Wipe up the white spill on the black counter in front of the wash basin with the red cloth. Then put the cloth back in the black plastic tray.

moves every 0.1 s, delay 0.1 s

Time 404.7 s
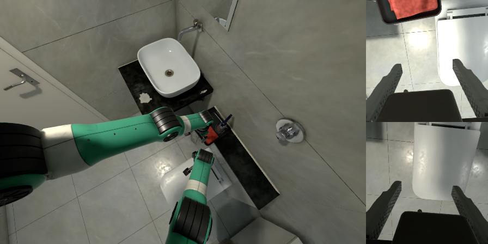C569 R526701267500600500550500413080e510597226 L529701307500600500550500413080e492596286

hold
B499502497
B497507489
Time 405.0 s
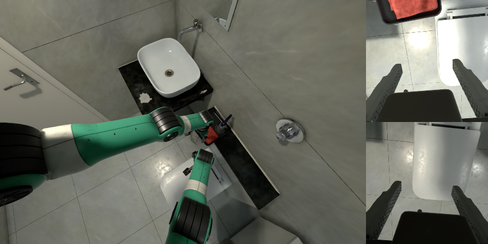C569 R526701267500600500550500413080e510597226 L529701307500600500550500413080e492596286

B494514478
B491521467
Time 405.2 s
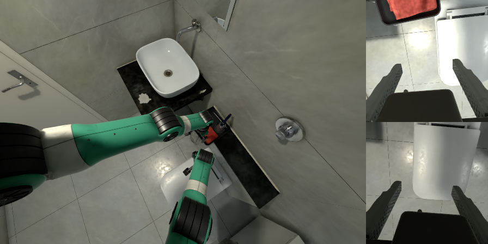C569 R526701267500600500550500413080e510597226 L529701307500600500550500413080e492596286

B488528457
B486534447
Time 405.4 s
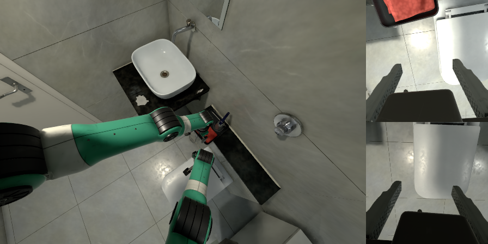C569 R526701267500600500550500413080e511597226 L529701307500600500550500413080e492596286

B485539439
B483543432
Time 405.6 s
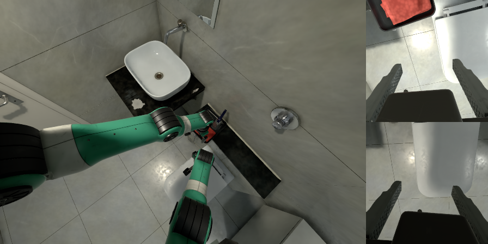C569 R526701267500600500550500413080e511597226 L529701307500600500550500413080e492596286

B482547427
B481549424
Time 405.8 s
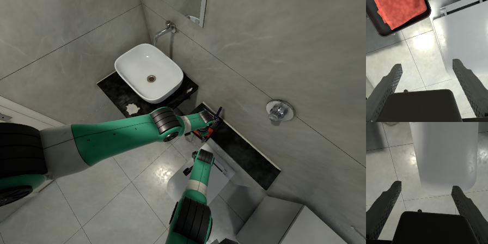C569 R526701267500600500550500413080e512597226 L529701307500600500550500413080e492596286

B481551422
B481551420
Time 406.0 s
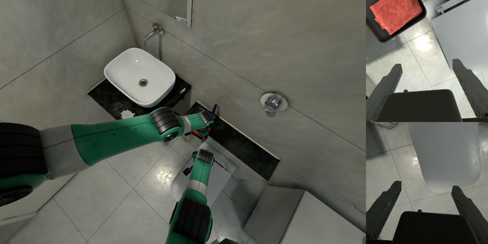C569 R526701267500600500550500413080e510597226 L529701307500600500550500413080e492596286

B481551421
B481549424
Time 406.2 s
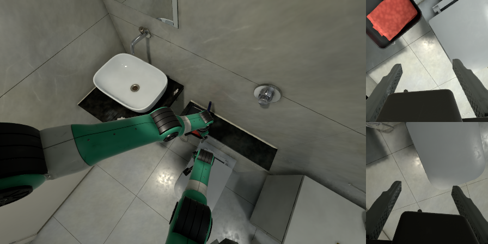C569 R526701267500600500550500413080e512597226 L528701307500600500550500413080e492596285

B482546428
B484542434
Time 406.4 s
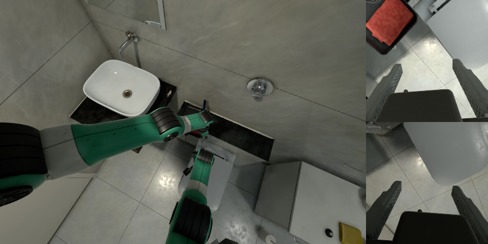C569 R526701267500600500550500413080e512597226 L528701307500600500550500413080e492596286

B486538441
B487532450
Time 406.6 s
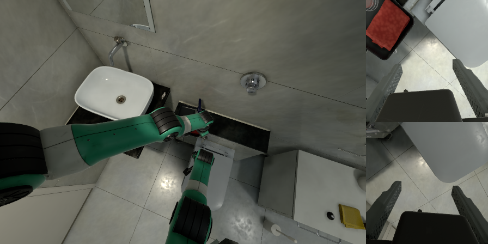C569 R526701267500600500550500413080e511597226 L528701307500600500550500413080e492596286

B489526459
B492520469
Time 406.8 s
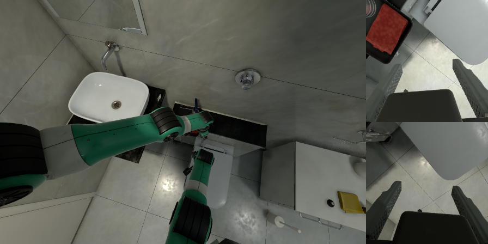C569 R526701267500600500550500413080e511597226 L528701307500600500550500413080e492596286

B494513479
B497506490
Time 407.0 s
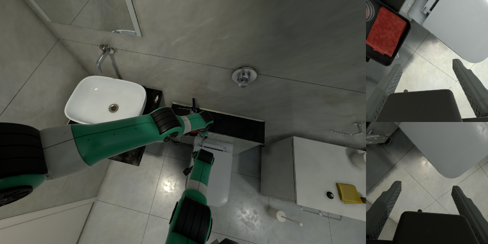C569 R526701267500600500550500413080e510597226 L529701308500600500550500413080e492596286

hold
hold
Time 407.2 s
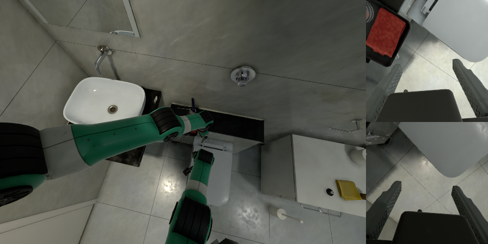C569 R526701267500600500550500413080e510597226 L528701307500600500550500413080e492596286

hold
hold
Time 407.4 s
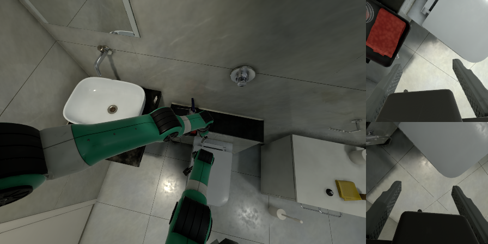C569 R526701267500600500550500413080e510597226 L529701307500600500550500413080e492596286

hold
L500501501
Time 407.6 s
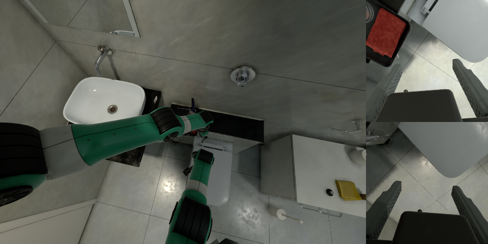C569 R526701267500600500550500413080e510597226 L529701307500600500550500413080e492596286

L502503504501499498500
L503506509502498495500
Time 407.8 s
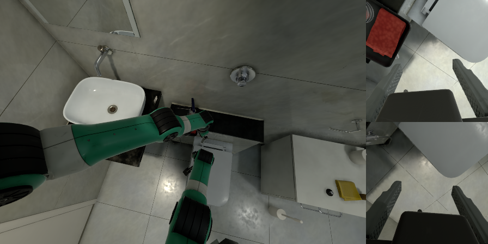C569 R526701267500600500550500413080e510597226 L529702308500600500550500413080e491598286

L505508515504497492500
L506510521505497490500e482520500
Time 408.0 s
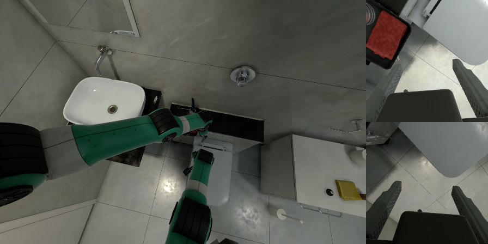C569 R526701267500600500550500413080e510597226 L529703309503600501551499414080e490598286

L506512526507496487500e473530496
L504511531509495485500e466535493
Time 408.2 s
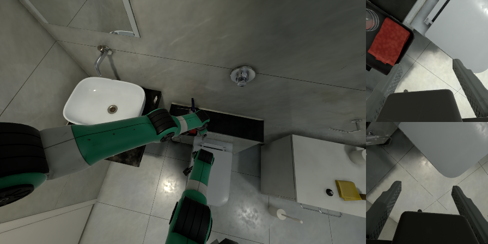C569 R526701267500600500550500413080e510597226 L531705314511599506553499415080e486603286

Re500499501 L502508535511494483500e463534492
L499503537512493482500e459535488
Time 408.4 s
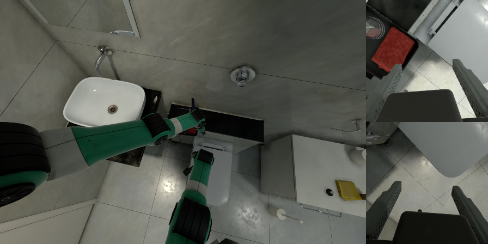C569 R526702267500600500550500413080e510598226 L531707319518598510555498417080e483606286

L494497538513492481500
L489490537515492480500
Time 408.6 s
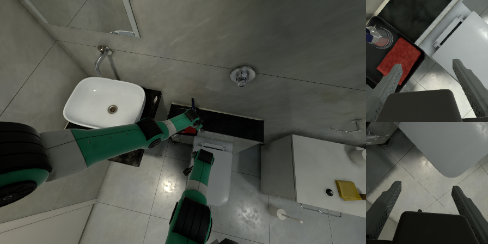C569 R526701267500600500550500413080e510597226 L531707325528594518558498419080e476612284

L484483534516492481500
L480476531516492482500
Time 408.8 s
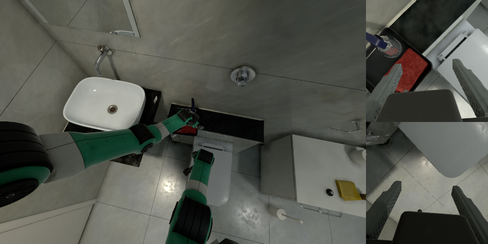C569 R526701267500600500550500413080e510597226 L528704333540587530563498422080e464620279

L477470527516492483500
L475466523516492484500
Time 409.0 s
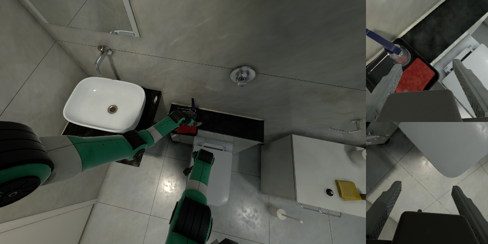C569 R526701267500600500550500413080e510597226 L525701337545581537566498424080e460622277

L475465518515493486500
L476465513514493488500
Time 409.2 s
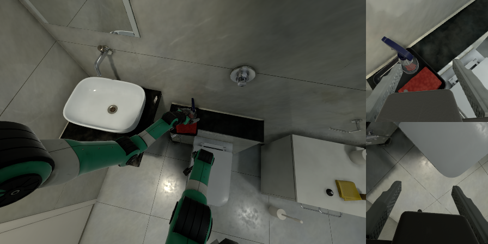C569 R526701267500600500550500413080e510597226 L521695341550573547569499428080e453626272

L479469510512494490500
L482474507509495492500
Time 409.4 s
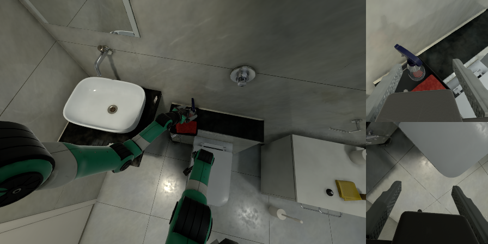C569 R526701267500600500550500413080e510597226 L517689343553565554572499430080e447628267

L488481505506497495500
L493489502504498497500
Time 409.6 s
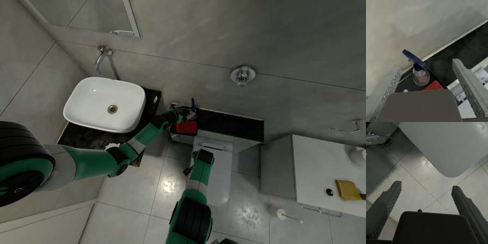C569 R526701267500600500550500413080e510597226 L513685344555560559573499432080e444629263

L497495501
hold
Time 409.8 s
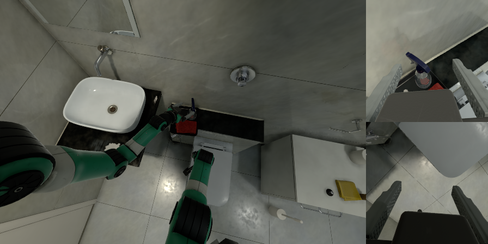C569 R526701267500600500550500413080e510597226 L512683344555558560574500433080e442629261

hold
hold
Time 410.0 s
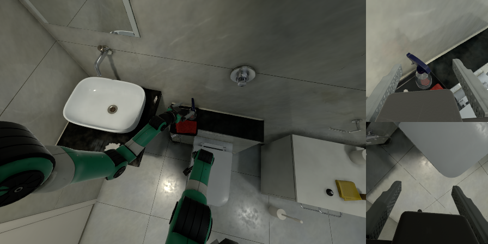C569 R526701267500600500550500413080e510597226 L512682344555557561574500433080e442629261

hold
R500502500e500502500 L500502500
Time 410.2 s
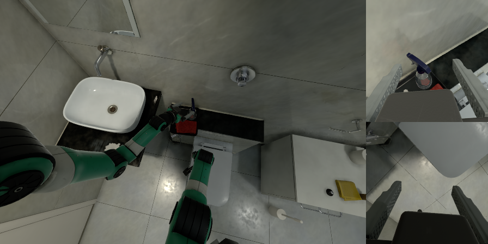C569 R526701267500600500550500413080e510597226 L512682344555557561574500433080e442629261

R500506500e500506500 L500506500e500505500
R500511500e500511500 L500511500e500511500
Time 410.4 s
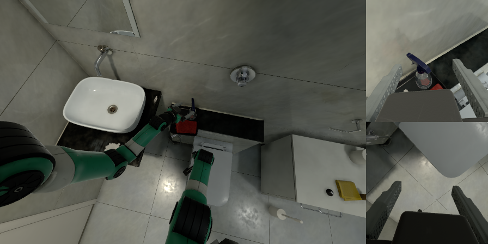C569 R526701267500600500550500413080e510597226 L512683344555557561574500433080e442629261

R500516500e500516500 L500516500e500516500
R500521500e500522499 L500521500e500521500
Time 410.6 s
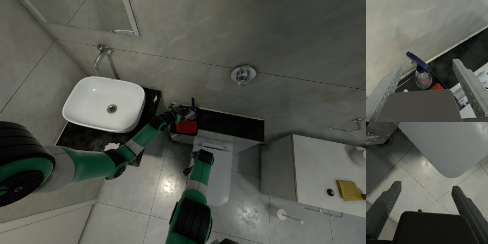C569 R526702267500600500550500413080e510597226 L512683344555557561574500433080e442628261

R500526500e498530496 L500526500e501524501
R500531500e498535494 L500530500e501526501
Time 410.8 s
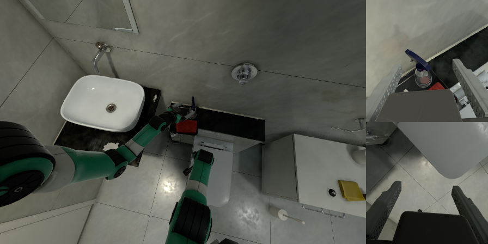C569 R526702267500600500550500413080e510596226 L512683344555557561574500433080e442628261

R500532501e498535495 L500531500e501527501
R500531501e499532497 L500530500e501527501
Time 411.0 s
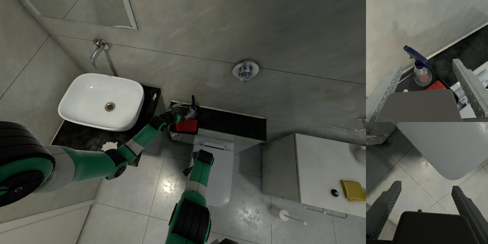C569 R526702266500600500550500413080e509598225 L512684344555557561574500433080e442628261

R501530501e499530499 L500529500e501528501
R501530502e499530498 L500530500e501527501
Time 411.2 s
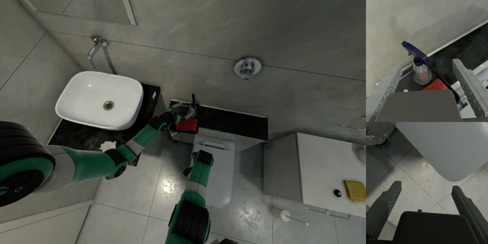C569 R526703266500600501550500413080e509598225 L512684344555557561574500433080e442628261

R501529501e500529499 L500529500e500528501
R500528501e500528500 L500528500e500528500
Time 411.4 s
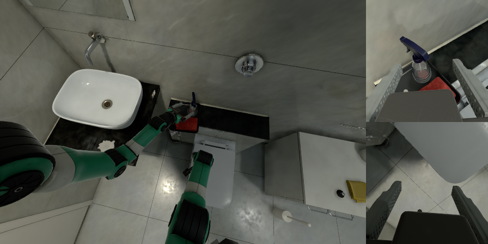C569 R526703266501600501550501413080e509599224 L512684344555557561574500433080e442628261

R500528501e500527500 L500527500e500528500
R500528501e500528500 L500528500e500528500
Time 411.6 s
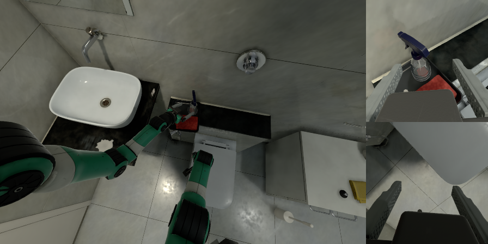C569 R526703266500600501550501413080e509600224 L512684344555557561574500433080e442629261

R500529501e500529499 L500529500e500528500
R501529501e500529499 L500529500e500528500
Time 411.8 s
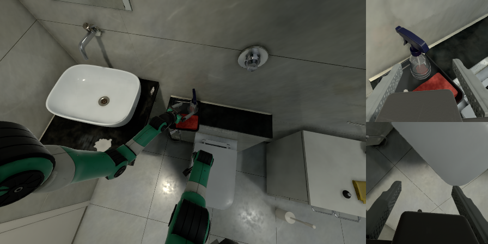C569 R526703266500600501550501413080e509599225 L512684344555557561574500433080e442628261

R501529501e500529499 L500528500e500528500
R501529501e500528499 L500528500e500528500
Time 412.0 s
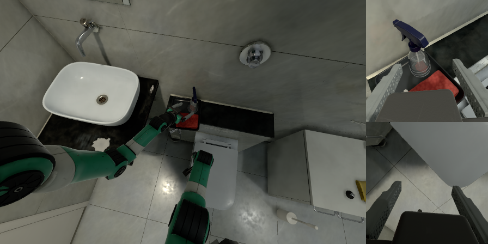C569 R526703266500600501550501413080e509599224 L512684344555557561574500433080e442628261

R500528501e500528500 L500528500e500528500
R500529501e499529499 L500529500e500528500
